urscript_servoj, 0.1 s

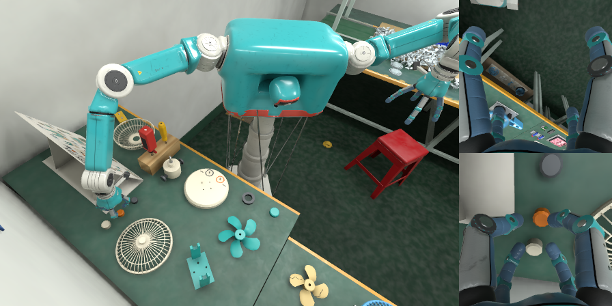R joints 66 76 -115 67 116 -47 -18, 395 -620 59, -6 -7 -100, 97 21 -7, 41, tips 0 -27 123, 27 0 123, 0 27 123, -27 0 123. L joints 52 115 -28 130 124 -94 3, 262 398 427, -1 0 -100, -79 61 0, 126, tips 0 73 123, 73 0 123, 0 -73 123, -73 0 123. Torso joints 548. Base. Camera 816 -291 901, -62 11 -78, 8 99 8
servoj([1.1574, 1.3210, -2.0039, 1.1651, 2.0208, -0.8142, -0.3174]) # right
rq_move(172) # right
set_thumb([0.000, -0.027, 0.123]) # right
set_index([0.027, 0.000, 0.123]) # right
set_middle([0.000, 0.027, 0.123]) # right
set_ring([-0.027, 0.000, 0.123]) # right
servoj([0.9161, 2.0109, -0.4825, 2.2776, 2.1705, -1.6490, 0.0465]) # left
rq_move(0) # left
set_thumb([0.000, 0.073, 0.123]) # left
set_index([0.073, 0.000, 0.123]) # left
set_middle([0.000, -0.073, 0.123]) # left
set_ring([-0.073, 0.000, 0.123]) # left
set_torso([0.548])
set_base([0.000, 0.000, 0.0000])

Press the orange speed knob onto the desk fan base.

servoj([1.1238, 1.2983, -1.9877, 1.1151, 2.0379, -0.8076, -0.3504]) # right
rq_move(170) # right
set_thumb([0.000, -0.028, 0.123]) # right
set_index([0.028, 0.000, 0.124]) # right
set_middle([0.000, 0.028, 0.124]) # right
set_ring([-0.027, 0.000, 0.124]) # right
servoj([0.9158, 2.0128, -0.4835, 2.2781, 2.1709, -1.6480, 0.0449]) # left
set_base([0.000, 0.000, -0.0002])
